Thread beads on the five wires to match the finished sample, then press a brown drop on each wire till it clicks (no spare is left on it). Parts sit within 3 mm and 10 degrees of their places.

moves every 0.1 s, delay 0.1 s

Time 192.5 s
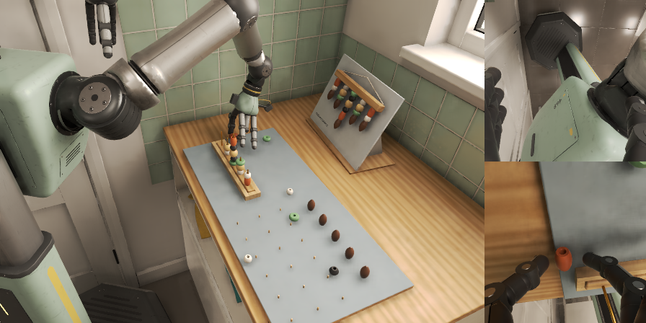C538 R496674505463589475541492409035t500473645i523601630m500526647r477603629e497559460 L424578455493598480537484409126t500576645i523426647m500426647r477426647e347516459

hold
R499500499
Ri500502498
hold
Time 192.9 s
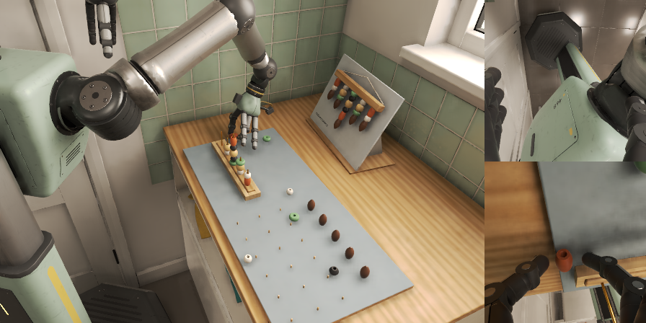C538 R496674505458586471542490410035t500473645i523601631m500526647r477603629e496563465 L424578455493598480537484409126t500576645i523426647m500426647r477426647e347516459

hold
hold
R498500500t500503500i500502498m500497500
Rt500507500m500493500
Rt500510500m500490500
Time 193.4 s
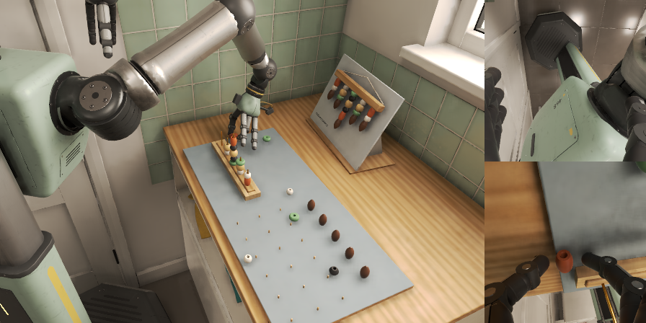C538 R496674505458586471542490410033t500474645i523601631m500525647r477603629e496563465 L424578455493598480537484409126t500576645i523426647m500426647r477426647e347516459

Rt500511500i500502498m500488500
Rt500502499m500494498r500499501
Rt500505498i500499501m500488496r500495504
Rt500506498i500495504m500487496r500494505
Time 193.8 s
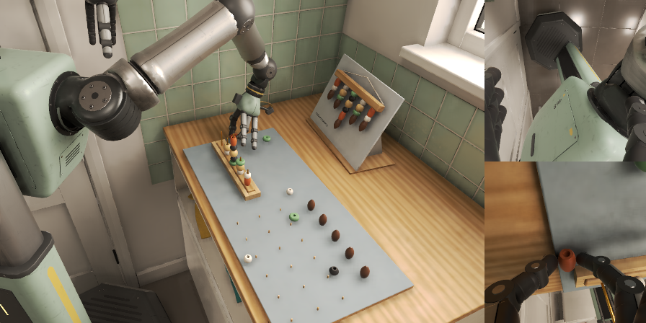C538 R496674505458586471542489410017t500483644i523600631m500518647r477603629e495563465 L424578455493598480537484409126t500576645i523426647m500426647r477426647e347516459

Rt500504499i500494505m500493498r500494505
R499497499t500504499i500495504m500493498r500494505
R499494499t500504499i500495503m500492498r500494505
R499488499t500503500i500497502m500495499r500493505
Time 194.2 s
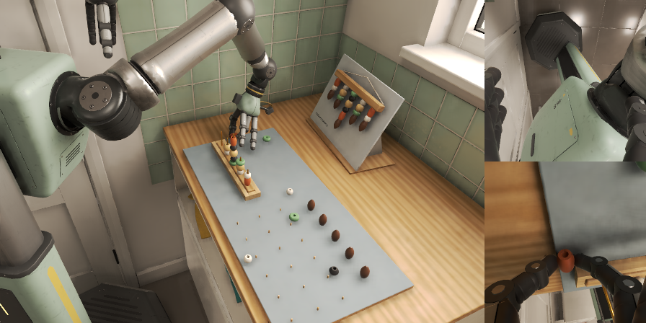C538 R496674505458586471542490410014t500484644i523595636m500516646r477596635e495563465 L424578455493598480537484409126t500576645i523426647m500426647r477426647e347516459

R499485499t500502499i500499500m500497499r500498502
R499489499i500498501r500501499
Rt500503499r500502498
hold
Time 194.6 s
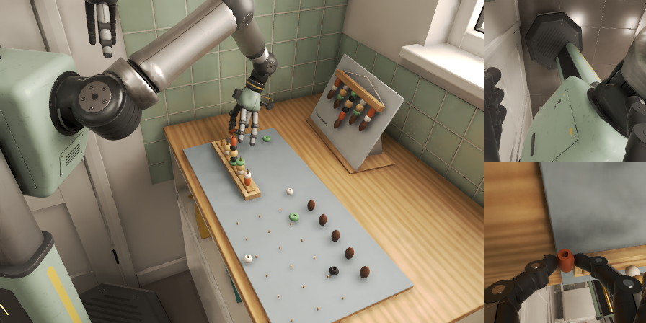C538 R496670505458586471542490410015t500483644i523591638m500516646r477592638e495560463 L423578455493598480537484409126t500576645i523426647m500426647r477426647e347516459

R499499500m500496499r500499500
R499497500499500501500
R499489499497501505500
R499480497496501509500
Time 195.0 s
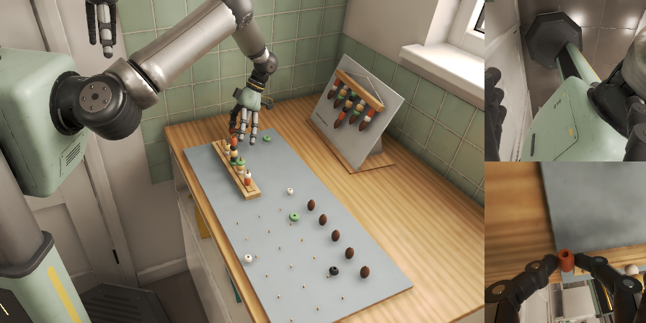C538 R496669505458586470542489410015t500483644i523590639m500516646r477591638e494560464 L424578455493598480537484409126t500576645i523426647m500426647r477426647e347516459

R500471493495501511500
R501465488494501512500
R501468486493501512500r500499501
R500477486493502510500t500503499m500494498r500498501
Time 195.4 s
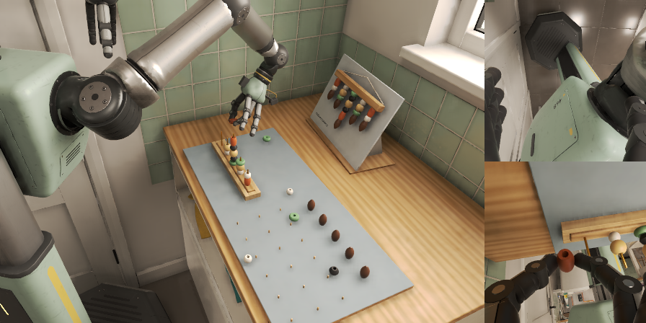C538 R496658503445576465542490410015t500483644i523590639m500516646r477591638e492558465 L424578455493598480537484409126t500576645i523426647m500426647r477426647e347516459

R500489491490508502500t500504499i500498501m500493498r500497502
R499496496485515494500t500503499i500496502m500495498r500496503e499503503
R498499499478524487500i500498501m500496499r500498501e500503502
R499499499472531483500m500495499e500503502
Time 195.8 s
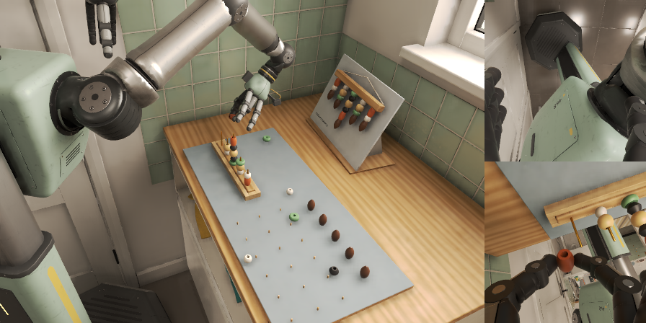C538 R496652499437568462526472408014t500483645i523587640m500516646r477588640e491558466 L424578455493598479537484409126t500576645i523426647m500426647r477426647e347516459

R499499499469534481500t500504498i500500501m500494498r500499501e500504503
R499499499469534480500t500505498i500498502m500493497r500498501e499502502
R498499499470533480500i500495503m500492497r500496503e499502502
R498499499469534480500t500506498i500497501m500492497r500494503e499502502
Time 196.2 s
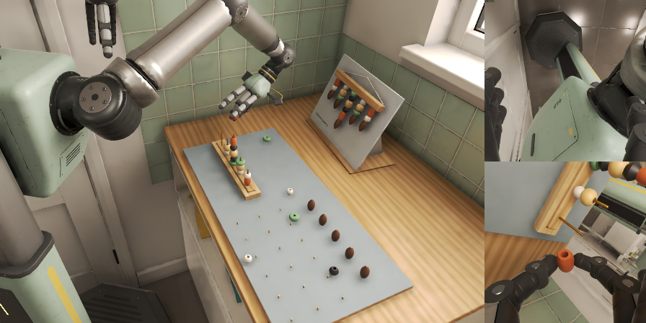C538 R497652499437568462470434431014t500484644i523587641m500515646r477586641e491558466 L424578455493598480537484409126t500576645i523426647m500426647r477426647e347517459

R499499499469534480500i500498501r500494503e500502502
R499499499469534481500i500496502r500496502e500502502
R499499499469534481500i500495502r500496502e500502502
R499499499469535480500e500502501
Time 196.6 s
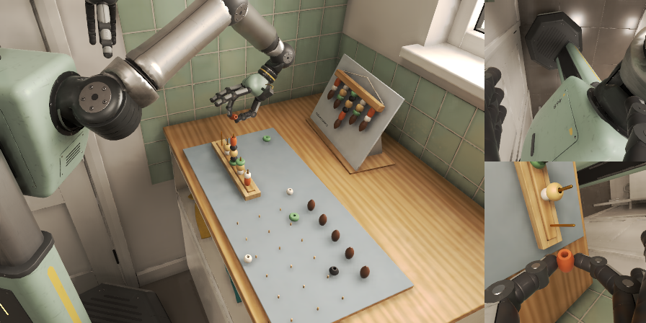C538 R496652499437568462429430492014t500484644i523582643m500515646r477580644e491558466 L424578455493598480537484409126t500576645i523426647m500426647r477426647e347516459

R499498499469535480500i500497501e500502501
R498498499469534480500e501502501
R499499499469534480500e500501501
R499499499470533481500
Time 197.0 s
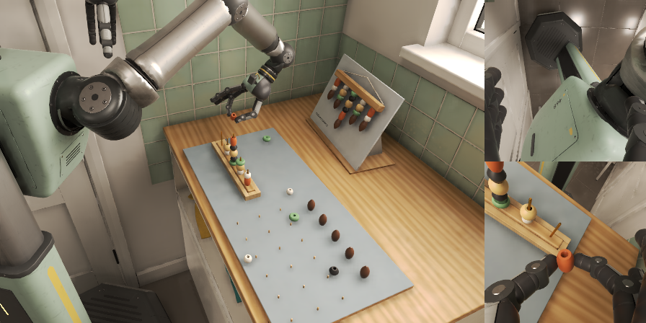C538 R496652499437568462426465558014t500484644i523579644m500515646r477578645e491557466 L424578455493598480537484409126t500576645i523426647m500426647r477426647e347516459

R499499499476528484500e500503502
R498499498482520490500e501502500
R494497493488510499500
R489495488492504507500e503505500
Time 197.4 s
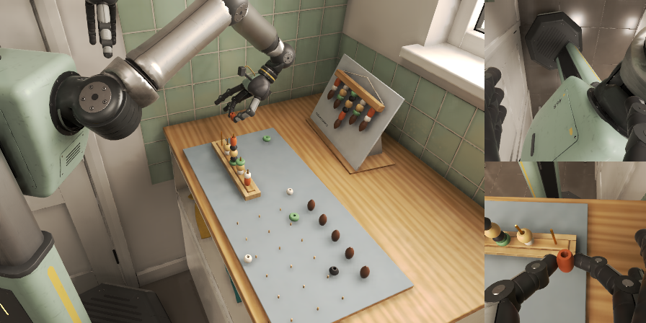C538 R496652499437568462448500585014t500484644i523579645m500515646r477578645e491558466 L424578455493598480537484409126t500576645i523426647m500426647r477426647e347516459

R483495481494501511500t500504499m500493498e508502492
R479496475494501512500t500502499i500503499m500496499r500503498e511500487
R481499477494501511500i500507497m500497499r500507496e511505490
R485501483495501510500i500508496r500509495
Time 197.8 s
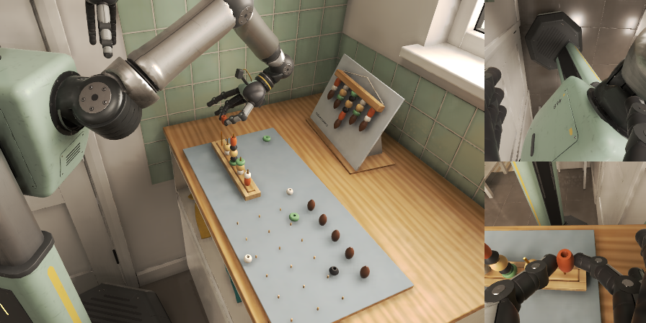C538 R489650490426552457451503587014t500483644i523580644m500516646r477579644e494558463 L424578455493598480537484409126t500576645i523426647m500426647r477426647e347516459

R491501491497501507500i500507496r500508496
hold
Ri500504498r500504498
hold
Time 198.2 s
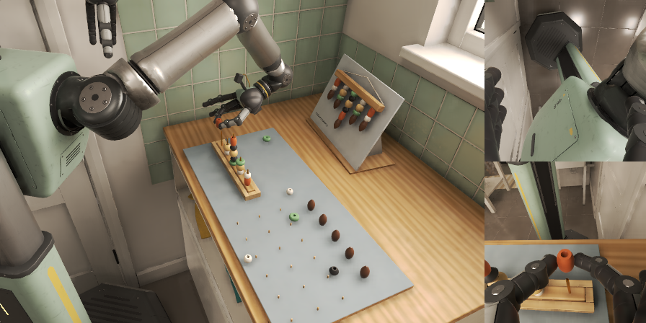C538 R486651487422544456452502588015t500483644i523588640m500516646r477588640e497560461 L424578455493598480537484409126t500576645i523426647m500426647r477426647e347516459

hold
R499499498
R501502499i500501499m500496499
R503506501
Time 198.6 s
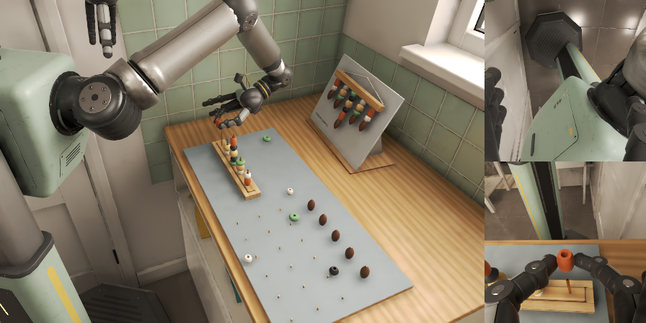C538 R486651487422544456452502588015t500483644i523590639m500516646r477590639e497560461 L424578455493598480537484409126t500576645i523426647m500426647r477426647e347516459

R503507502
hold
R499502499e502504500
R499504499e503505499
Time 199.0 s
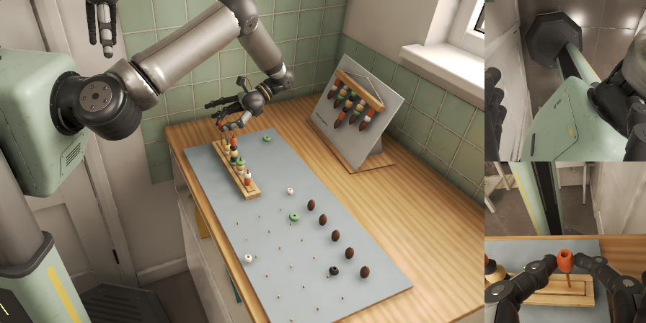C538 R487653488422544456452502588015t500483644i523591638m500516646r477590639e497563462 L424578455493598480537484409126t500576645i523426647m500426647r477426647e347517459

R499506499e503507501
R499507499e502508503
R499508499e502509503
R499509499e502510504
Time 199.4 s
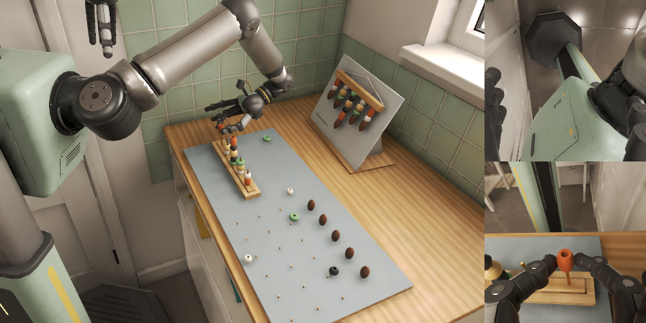C538 R487656488422544456452502588015t500483644i523591638m500516646r477590639e498564462 L424578455493598480537484409126t500576645i523426647m500426647r477426647e347516459

R499509499e502510504
R498510499e502510503
R498508499e502509503
Re502506502
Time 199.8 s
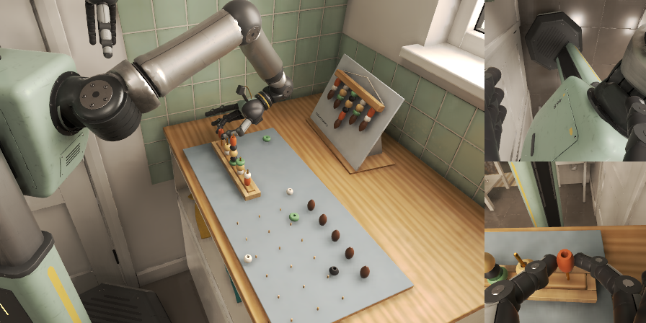C538 R487661488422544456452502588015t500483644i523591638m500516646r477590639e499568463 L424578455493598480537484409126t500576645i523426647m500426647r477426647e347517459

R499500499
hold
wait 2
Rt500502500m500497499
Rt500501500m500499500
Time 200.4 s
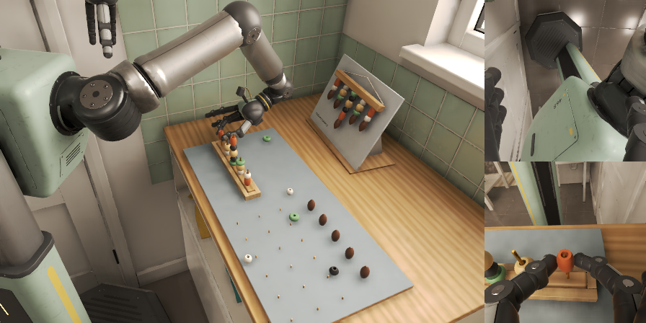C538 R487662488422544456452502588015t500483644i523591638m500516646r477590639e499569463 L424578455493598480537484409126t500576645i523426647m500426647r477426647e347516459

R499500499t500499500m500501500
hold
R498499500t500499500m500501500
Rt500498500m500501500
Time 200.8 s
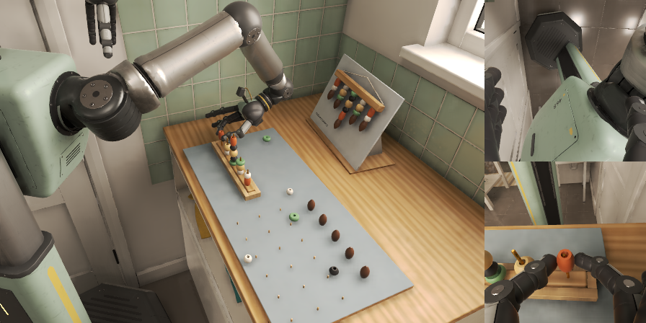C538 R488662488422544456452502588017t500482644i523591638m500517647r477590639e499569463 L424578455493598480537484409126t500576645i523426647m500426647r477426647e347517459

R499498501t500497500m500503500
R500496503t500493500i500504497m500507500r500504497
R503494505t500490500i500507495m500510500r500508494
R508492507t500491500i500509493r500509493
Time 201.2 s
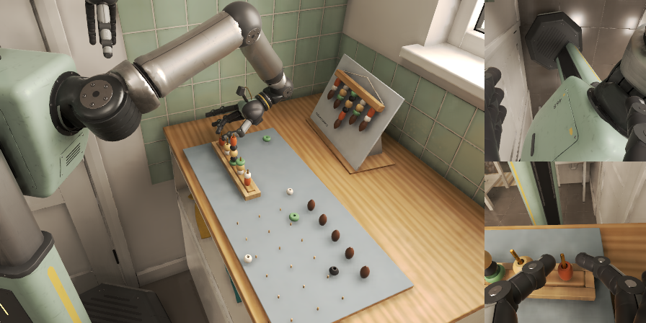C538 R488661489422544456452502588023t500479645i523592637m500520647r477591638e499569464 L424578455493598480537484409126t500576645i523426647m500426647r477426647e347517459

R513489508502500497500i500507494r500508494e499498501
R518487508504499493500t500496500i500505496r500505496e498491498
R526484503507499489500m500501500r500503497e495481495
R531482496510499486500i500502499e493474492
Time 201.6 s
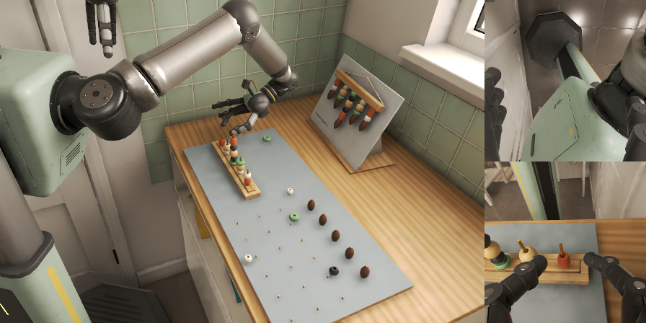C538 R492658492423547457452502588038t500471645i523600631m500528647r477601631e498567464 L424578455493598479537484409126t500576645i523426647m500426647r477426647e347516459

R533483487511499485500r500503497
R532486477510499484500r500502498
R530490470510499484500
R527493466510498484500
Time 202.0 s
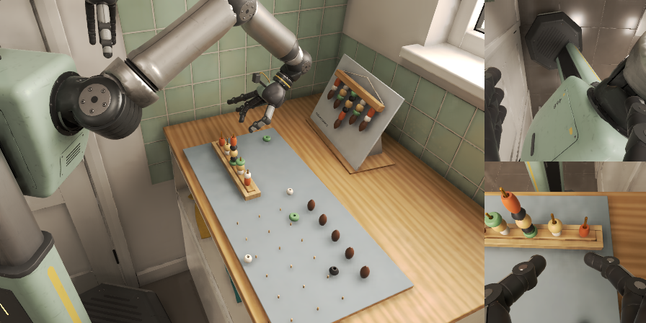C538 R507652489436567464451499587040t500470645i523602630m500528647r477599632e495553457 L423578455493598480537484409126t500576645i523426647m500426647r477426647e347517459

R524495463510498484500i500502498
R521497462510499484500r500502498e496472464
R519499460510499485500e502478455
R519501458510498485500e505484447
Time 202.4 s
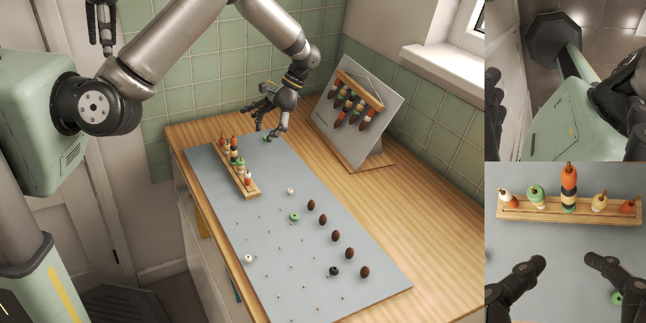C538 R520650473457587477449498586040t500470645i523601631m500528647r477597634e492539444 L424578455493598479537484409126t500576645i523426647m500426647r477426647e347516459

R517504459510498484500e506490441
R515507458510499484500e507497434
R514510459510499484500e507505430
R512513461509499485500e506512432
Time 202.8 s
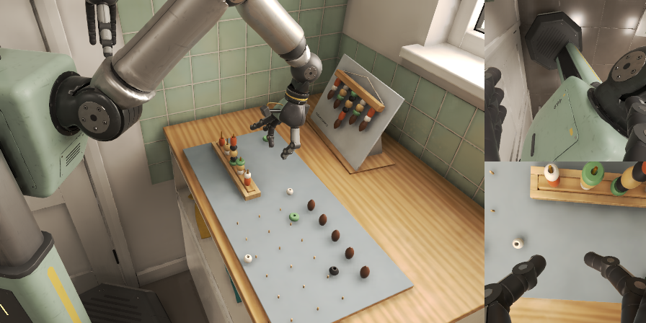C538 R527652457476596489447496585040t500470645i523601631m500528647r477596635e494534416 L424578455493598479537484409126t500576645i523426647m500426647r477426647e347516459

R510519466507499488500e505516446
R507523473505499491500
R505522483503499495500
R502517492501500498500
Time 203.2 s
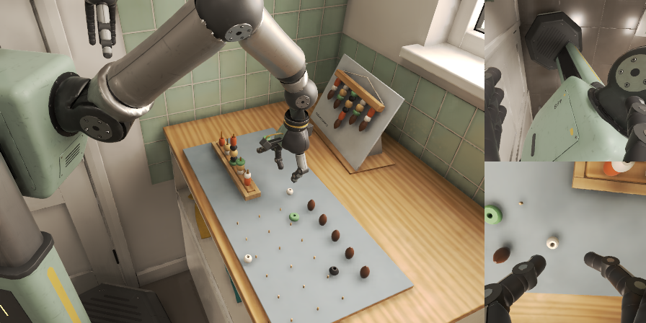C538 R533661441496600502445496583040t500470645i523601631m500528647r477596635e496540393 L424578455493598480537484409126t500576645i523426647m500426647r477426647e347517459

R500509497
hold
hold
hold
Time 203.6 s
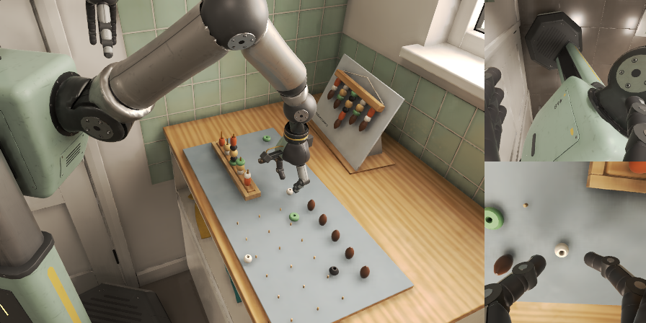C538 R534666439498600503445497583040t500470645i523601631m500528647r477596635e497542392 L424578455493598479537484409126t500576645i523426647m500426647r477426647e347517459

hold
hold
R501509499t500503500i500502498m500496500r500507494
R502518499t500507500m500493500
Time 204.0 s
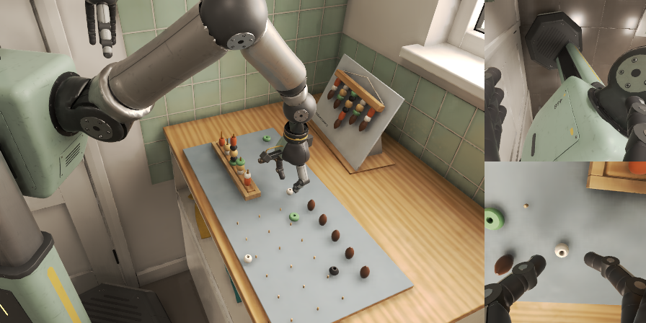C538 R534666439498600503445497583040t500470645i523601631m500528647r477596635e497542392 L423578455493598480537484409126t500576645i523426647m500426647r477426647e347517459

R502519499t500510500m500490500
R500514499t500511500i500502498m500489500
R498507499t500511500m500490500
Rt500503499i500502498m500495498r500501499
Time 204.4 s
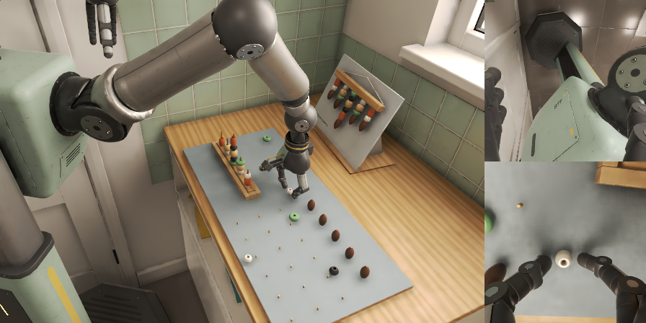C538 R535674439498600503445496583023t500478645i523601631m500519647r477601631e501546394 L424578455493598480537484409126t500576645i523426647m500426647r477426647e347517459

R498501500t500507498i500499500m500491496r500499501
Rt500509497i500496503m500487495r500495504
R498497500i500494505m500489496r500492506
R498492500i500495504m500491497r500493506
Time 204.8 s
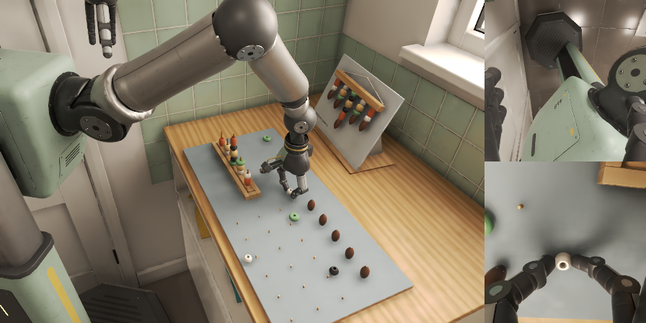C538 R535674438498600502445497583013t500481644i523596635m500512645r477599632e501547394 L423578455493598480537484409126t500576645i523426647m500426647r477426647e347517459

R499485499i500497502r500493505
R498479499500499500500i500497502m500490496r500493504
R497473500500492500500r500494504
R495468503500485500500i500497502r500494504
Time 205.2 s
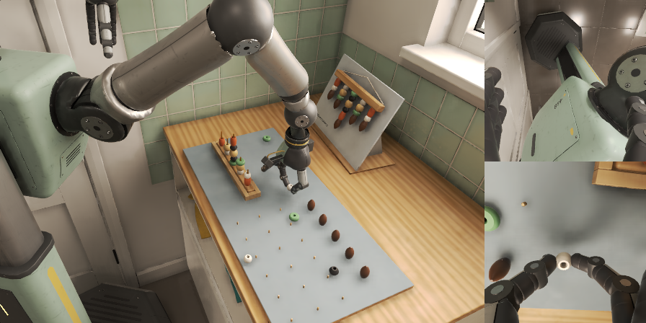C538 R535669438498600503444497583013t500482644i523590639m500513646r477590639e499543393 L424578455493598480537484409126t500576645i523426647m500426647r477426647e347517459

R491464508500482500500r500493504e484483498
R486463512500481500500r500497502e489492489
R480467517500481500500e498504483
R475473522500482500500t500508497r500499500e506512486
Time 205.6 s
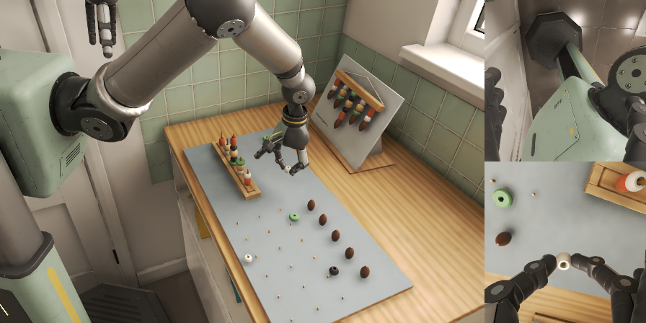C538 R531654442498600502425497566013t500482644i523588641m500513646r477583643e492537390 L423578455493598479537484409126t500576645i523426647m500426647r477426647e347517459

R472478526500482500500r500500499e508511496
R471483528500482500500e506503508
R469488529499482500500i500499500r500497501
R468491529499482500500r500495502
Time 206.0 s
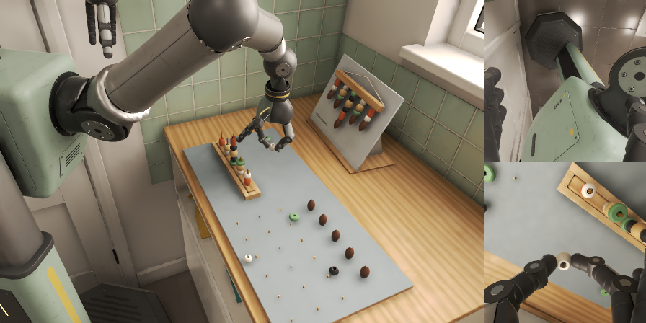C538 R522645451497600502411497546012t500482644i523588641m500513646r477582643e494540387 L424578455493598480537484409126t500576645i523426647m500426647r477426647e347516459

R466493530500481501500i500499501
R467495529501482501500i500496502
R468497529500482500500
R468499530500482500500i500499500
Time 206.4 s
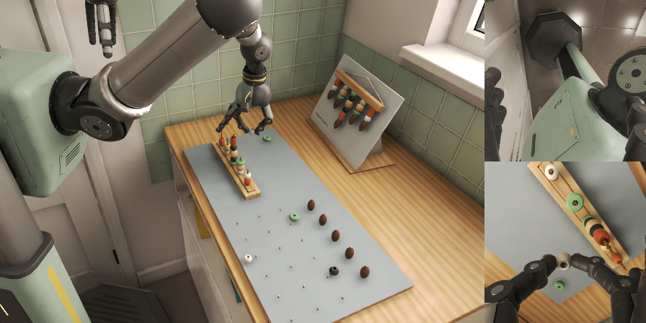C538 R508642465497600500402497520012t500482644i523587641m500513646r477579644e496538397 L423578455493598480537484409126t500576645i523426647m500426647r477426647e347516459

R467502531500481500500i500499500
R468505530501481500500i500497501e506505532
R470509527501482501500e507507532
R474512523501482501500i500496502e503504532
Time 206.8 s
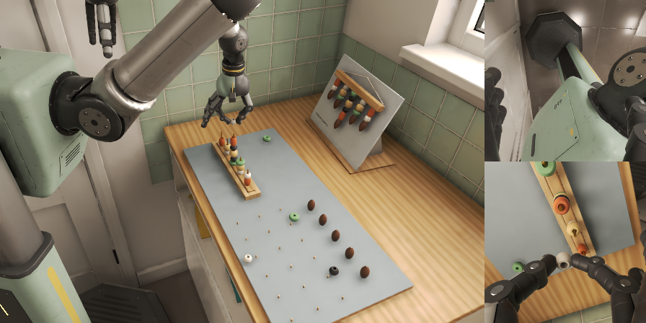C538 R493643480497600499401497489012t500482644i523582643m500513646r477578645e497537411 L423578455493598480537484409126t500576645i523426647m500426647r477426647e347516459

R483514515500482500500e500502527
R490514507500483500500e500503518
R496508502501489501500
hold
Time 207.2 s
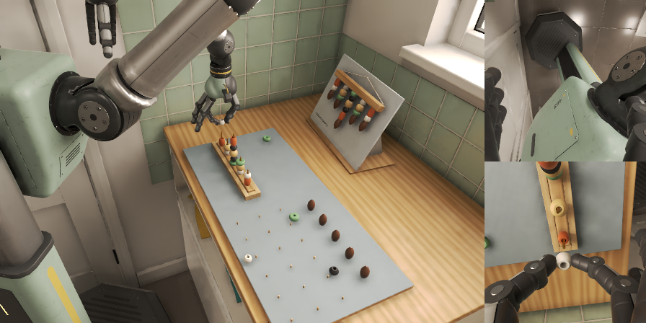C538 R486649487497600498407497463012t500482644i523578645m500513646r477578645e497538422 L424578455493598480537484409126t500576645i523426647m500426647r477426647e347517459

R499499499
hold
hold
hold
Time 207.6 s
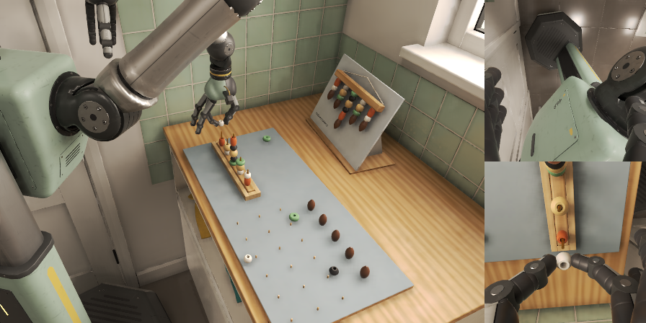C538 R485650487496600499409496460012t500482644i523578645m500513646r477578645e498539422 L424578455493598480537484409126t500576645i523426647m500426647r477426647e347517459

R499504499501500498500
R499509498502500497500
R498510498
R498509499501500499500
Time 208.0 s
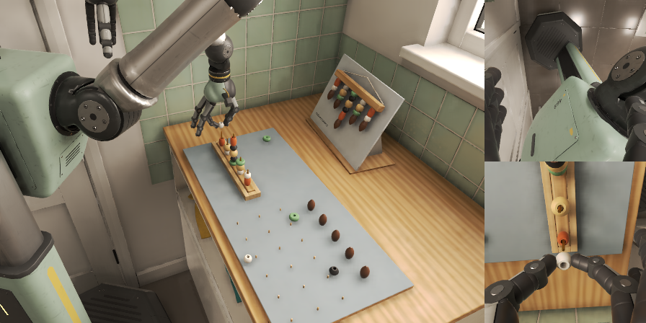C538 R485651487498600500408498460012t500482644i523578645m500513646r477578645e498539423 L423578455493598480537484409126t500576645i523426647m500426647r477426647e347517459

R499508499
R499508499
R499513499
R499517499
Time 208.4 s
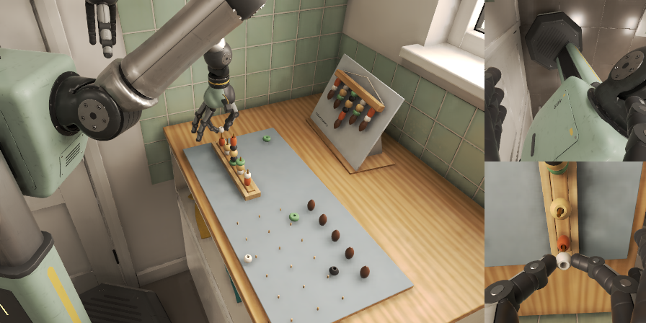C538 R485656487499600501408500460012t500482644i523578645m500513646r477578645e500541425 L424578455493598480537484409126t500576645i523426647m500426647r477426647e347517459

R499512500
hold
hold
hold
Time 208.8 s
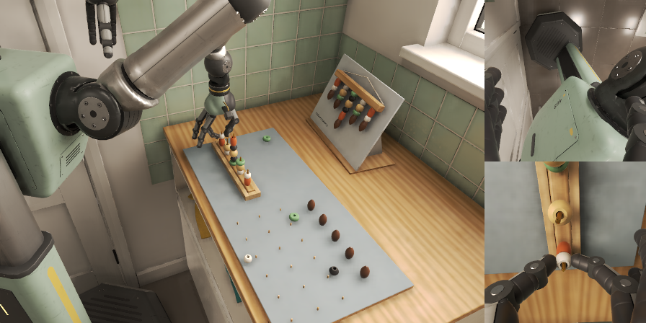C538 R485661487499600501408500460012t500482644i523578645m500513646r477578645e501543428 L424578455493598480537484409126t500576645i523426647m500426647r477426647e347517459

hold
hold
Rt500505499i500501499m500494499r500501500
Rt500491504i500508496m500510504r500507497
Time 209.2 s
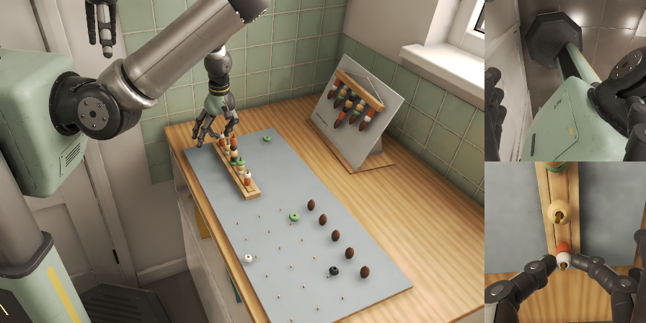C538 R485661487499600501408500460012t500482644i523578645m500513646r477578645e501543427 L424578455493598480537484409126t500576645i523426647m500426647r477426647e347517459

Rt500466507i500514492m500531507r500516491
Rt500452503i500519488m500547504r500517489
Rt500454498i500518487m500548497r500515489
Rt500467494i500512491m500534494r500511492
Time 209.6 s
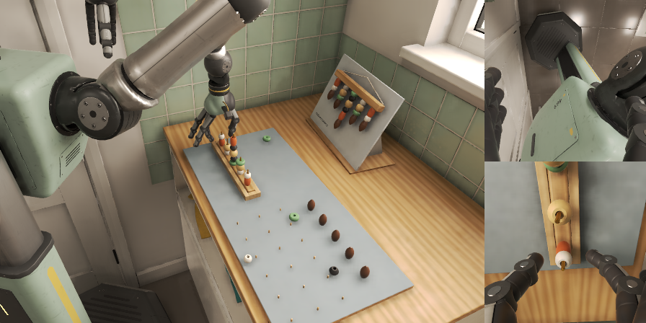C538 R485661487499600501408500460064t500458651i523590638m500540653r477591638e501543427 L424578455493598480537484409126t500576645i523426647m500426647r477426647e347517459

Rr500506496
Rr500504497
Rt500495498r500501499
R499495499t500501498m500498499
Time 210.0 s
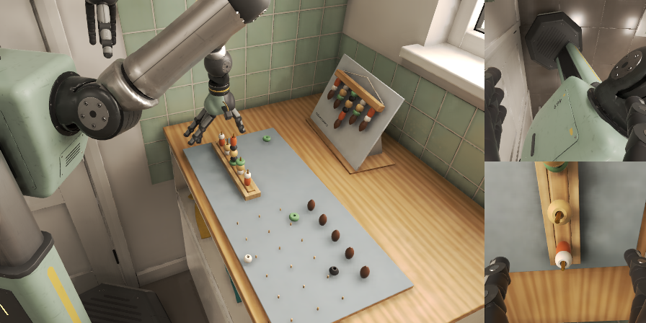C538 R485661487499600501408500460126t500427646i523603629m500573647r477602630e501543427 L424578455493598480537484409126t500576645i523426647m500426647r477426647e347517459

R500487499t500505499m500494499
R503480501t500508499m500491499
R509476504t500510500m500490500
R518481507t500510500m500490500
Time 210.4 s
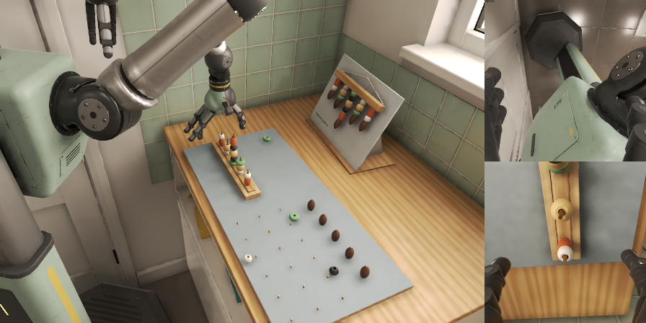C538 R486658487499600501408500460120t500430645i523603629m500568647r477603629e500542425 L424578455493598479537484409126t500576645i523426647m500426647r477426647e347517459

R528490511t500508500m500490500
R534502514499500499500t500506500m500489500
R537511516t500506500m500489500
R537517517t500506499m500488498
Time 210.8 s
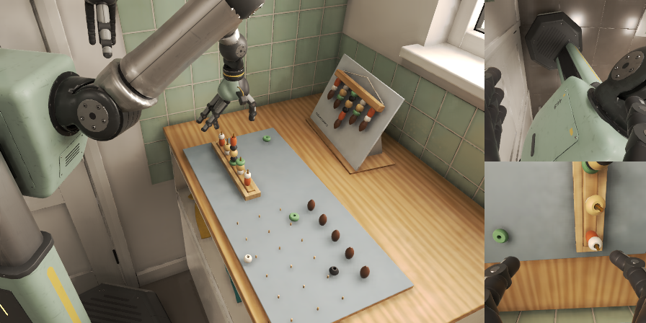C538 R497652492499600501408500460095t500441645i523603629m500554647r477603629e499541426 L423578455493598480537484409126t500576645i523426647m500426647r477426647e347517459

R537520515t500507499m500488493
R535522514t500508499m500488489
R532524513t500508499m500490486
R524523510t500509496m500496493
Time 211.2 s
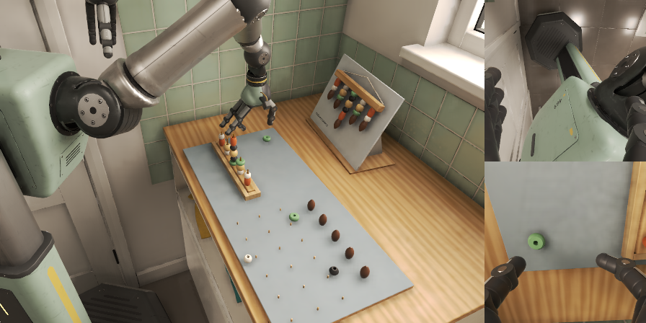C538 R514661499500600500408499460072t500448645i523603629m500538640r477603629e502547435 L424578455493598480537484409126t500576645i523426647m500426647r477426647e347517459

R515520506t500510493m500497495
R507512503t500510490
R502504501t500506492
Rt500504494
